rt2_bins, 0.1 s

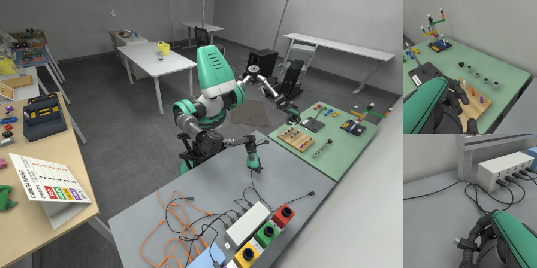R 503 75 845, 32 39 -86, 61 -78 -13, 2, tips 19 32 107, 20 53 109, 7 45 62, -10 43 56, -22 42 51. L 440 470 990, 44 -20 -87, -42 -91 0, 14, tips 17 -27 107, 17 -68 108, 6 -43 74, -10 -40 66, -21 -39 59. Base. Camera 780 -636 1748, -58 46 -68, 60 80 2

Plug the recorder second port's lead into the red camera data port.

0 130 123 140 138 136 122 255 128 129 127 128 126 127 128 128 128 128 128 128 128 128 128 128 128 128 128 128 128 219 128 128 128 128 128 128 128 128 128 128 128 128 128 128 128 128 128 128
